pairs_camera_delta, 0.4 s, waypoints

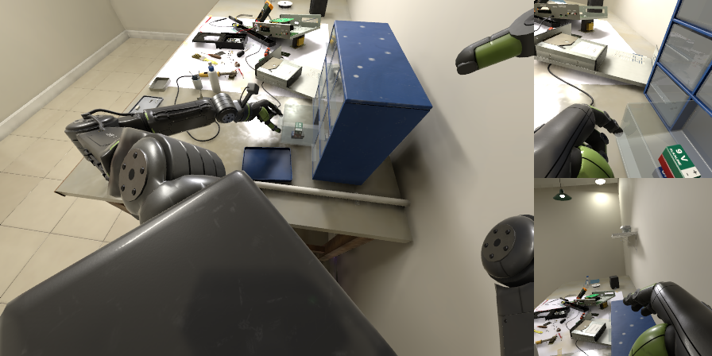R 164 -126 112, -48 -25 84, 52 -85 5, 96, tips 15 -12 123, 21 106 124, 4 106 125, -13 107 122, -28 104 102. L 44 -206 660, 74 45 51, -14 84 -53, 45, tips 16 -9 124, 16 -93 125, 6 -45 63, -10 -43 56, -22 -41 51. Camera 1272, 0 -52 -85

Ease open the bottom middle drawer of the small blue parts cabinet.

R: position x=+0 y=+0 z=+0 | L: position x=-3 y=+1 z=+1 rotation rx=+0.0 ry=-0.2 rz=-0.1 grip=+6 thumb thumb_x=+0 thumb_y=+5 thumb_z=+0 index index_x=+0 index_y=-5 index_z=+0 middle middle_x=+0 middle_y=+0 middle_z=+0 ring ring_x=+0 ring_y=+0 ring_z=+0 little little_x=+0 little_y=+0 little_z=+0
